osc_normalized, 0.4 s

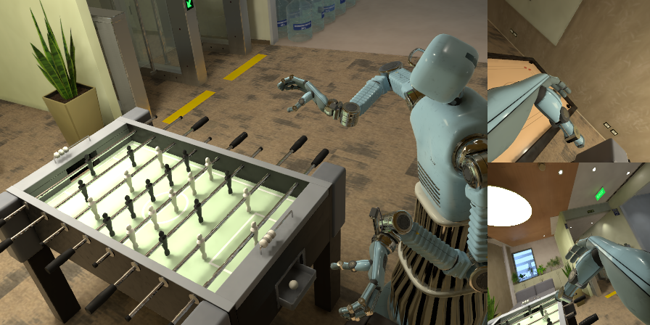R 465 -450 563, 95 -2 -30, 15 -84 53, 88, tips 16 35 127, 25 140 127, 6 140 127, -11 141 122, -28 142 107. L 486 316 401, 95 -15 -29, -10 -98 16, 108, tips 16 -23 126, 25 -155 127, 7 -155 127, -11 -156 122, -28 -156 103. Camera 718 1066 1393, -3 -81 -59, -99 12 -12

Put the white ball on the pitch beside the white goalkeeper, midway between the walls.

[0.030, 0.296, -0.251, -0.283, -0.014, 0.484, -0.20, -0.002, 0.031, -0.001, 0.000, -0.046, -0.001, 0.000, -0.046, 0.000, 0.000, -0.046, -0.001, 0.001, -0.050, 0.001, 0.001, -0.001, 0.000, 0.000, 0.000, 0.000, -1.00, 0.000, 0.000, 0.000, 0.000, 0.000, 0.000, 0.000, 0.000, 0.000, 0.000, 0.000, 0.000, 0.000, 0.000, 0.000]
